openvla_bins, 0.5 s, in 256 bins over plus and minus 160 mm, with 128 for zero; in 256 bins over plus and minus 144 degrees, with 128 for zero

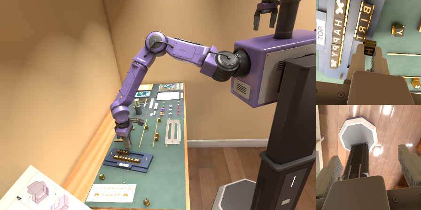R 602 -445 1090, 11 86 50, 96 -23 18, 94. L -150 201 981, 11 85 51, 22 -52 82, 15. Base. Camera 729, -11 -86 -50

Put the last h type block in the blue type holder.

128 128 128 128 128 128 255 133 135 120 128 130 130 0 128 128 128
